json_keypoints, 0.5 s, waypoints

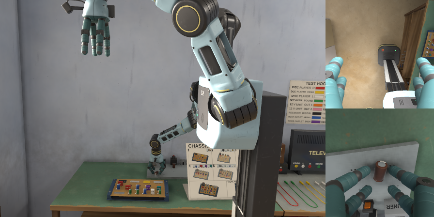R 255 -650 34, -6 -30 -95, 99 -17 -1, 27, tips 19 -22 131, 19 22 131, -19 21 131, -19 -21 131. L 460 181 730, 0 0 -100, 0 -100 0, 112, tips 19 66 131, 19 -66 131, -19 -66 131, -19 66 131. Base. Camera 308 956 702, -5 -98 -17, -100 4 3
{"right": {"points": [261.8, -614.5, 148.6, 231.3, -646.0, 34.4, 278.0, -654.1, 34.1], "thumb": [18.7, -22.0, 130.5], "index": [18.6, 21.5, 130.9], "middle": [-18.6, 21.5, 131.0], "ring": [-18.6, -21.2, 131.1]}, "left": {"points": [459.8, 180.6, 849.9, 459.7, 114.9, 729.9, 459.6, 246.6, 730.0], "thumb": [18.6, 66.1, 131.0], "index": [18.6, -66.1, 131.0], "middle": [-18.6, -66.1, 131.0], "ring": [-18.6, 66.1, 131.0]}, "base": [0.0, 0.0, 0.000]}

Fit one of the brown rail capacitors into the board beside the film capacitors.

{"right": {"points": [287.9, -558.9, 123.0, 234.9, -630.8, 39.4, 278.9, -647.7, 39.4], "thumb": [18.7, -21.9, 130.5], "index": [18.6, 21.4, 131.0], "middle": [-18.6, 21.3, 131.0], "ring": [-18.6, -21.1, 131.0]}, "left": {"points": [460.6, 180.4, 849.7, 460.4, 114.7, 729.6, 460.3, 246.4, 729.7]}, "base": [-0.1, 0.0, 0.000]}
